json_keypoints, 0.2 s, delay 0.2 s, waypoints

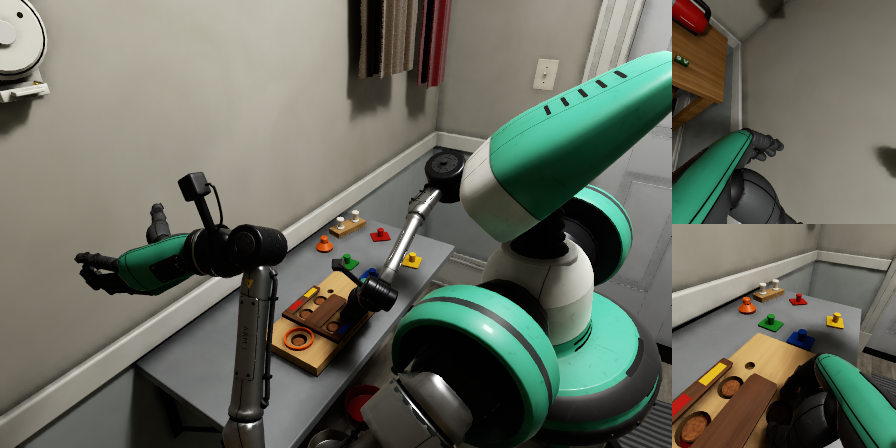R 457 -58 47, 50 14 -85, 27 -96 0, 19, tips 15 23 125, 15 71 126, 6 43 72, -10 40 65, -21 39 59. L 493 396 456, 99 -14 -4, -12 -93 35, 96, tips 15 12 123, 21 -106 124, 4 -106 125, -13 -107 122, -28 -104 102. Base. Camera -78 595 771, 57 -65 -50, -76 -65 -1
{"right": {"points": [396.5, -74.6, 149.2, 451.9, -39.1, 46.9, 462.3, -77.0, 46.9], "thumb": [14.7, 23.0, 124.7], "index": [14.9, 71.4, 126.1], "middle": [6.5, 43.1, 72.0], "ring": [-9.6, 40.4, 65.0], "little": [-21.2, 38.9, 59.2]}, "left": {"points": [374.1, 413.4, 460.3, 485.8, 342.4, 476.0, 499.8, 450.3, 435.7], "thumb": [15.0, 12.0, 123.1], "index": [21.1, -105.6, 124.2], "middle": [4.0, -106.2, 125.3], "ring": [-12.6, -106.9, 121.5], "little": [-28.1, -104.4, 102.2]}, "base": [0.0, 0.0, 0.000]}

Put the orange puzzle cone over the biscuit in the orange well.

{"right": {"points": [439.7, -112.8, 173.8, 495.1, -77.3, 71.5, 505.5, -115.2, 71.6], "thumb": [14.8, 22.9, 124.7], "index": [14.8, 71.1, 126.0], "middle": [6.5, 43.1, 74.0], "ring": [-9.6, 40.5, 65.8], "little": [-21.6, 38.9, 58.6]}, "left": {"points": [373.8, 413.2, 460.5, 485.5, 342.2, 476.2, 499.5, 450.1, 435.9]}, "base": [0.0, 0.4, 0.000]}
